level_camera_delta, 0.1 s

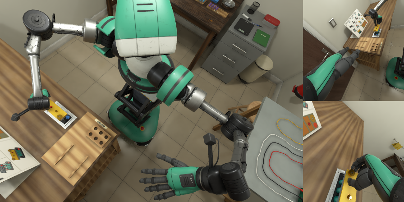R -454 843 308, 0 100 1, -68 0 73, 30, tips 15 24 124, 21 69 125, 4 69 126, -13 70 122, -27 71 109. L 154 575 -1, 4 98 19, 97 -8 23, 49, tips 69 -87 87, 34 -146 93, 6 -157 98, -23 -147 95, -49 -123 82. Base. Camera 1798, 13 91 39, 99 -14 0

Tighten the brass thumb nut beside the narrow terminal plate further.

R499500501500498500495t500504501i500501500m500494500r500494500l500495500 L500500500500500500501t500499500m499500500r500499498l501499501 B500500500
